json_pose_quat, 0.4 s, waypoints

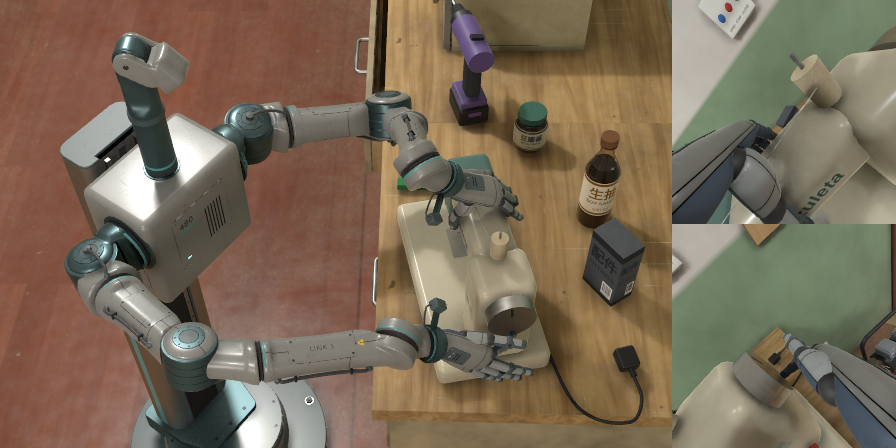R 681 152 204, -11 93 -35, 93 -3 -36, 0, tips 56 104 74, 21 84 123, 4 150 97, -17 141 93, -40 120 81. L 557 314 247, -1 17 -99, -75 -66 -11, 93, tips 14 10 122, 20 -111 116, 4 -92 123, -13 -95 120, -29 -97 101. Camera 1132 -754 1721, -42 47 -77, 79 61 -6
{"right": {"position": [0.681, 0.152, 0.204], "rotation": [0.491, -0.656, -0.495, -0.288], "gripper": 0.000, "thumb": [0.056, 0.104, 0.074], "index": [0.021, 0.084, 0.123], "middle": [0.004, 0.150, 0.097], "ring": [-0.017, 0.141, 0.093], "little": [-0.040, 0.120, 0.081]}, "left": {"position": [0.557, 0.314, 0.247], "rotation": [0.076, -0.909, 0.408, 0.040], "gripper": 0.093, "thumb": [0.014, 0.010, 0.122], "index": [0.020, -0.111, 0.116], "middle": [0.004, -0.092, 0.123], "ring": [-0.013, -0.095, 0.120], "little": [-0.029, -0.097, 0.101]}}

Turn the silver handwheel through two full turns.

{"right": {"position": [0.699, 0.184, 0.231], "rotation": [0.492, -0.656, -0.495, -0.285], "index": [0.021, 0.076, 0.124], "ring": [-0.017, 0.142, 0.093]}, "left": {"position": [0.560, 0.311, 0.232], "rotation": [0.069, -0.907, 0.411, 0.053], "gripper": 0.078, "thumb": [0.015, 0.000, 0.123], "index": [0.021, -0.099, 0.121], "middle": [0.004, -0.088, 0.123], "ring": [-0.013, -0.092, 0.120]}}
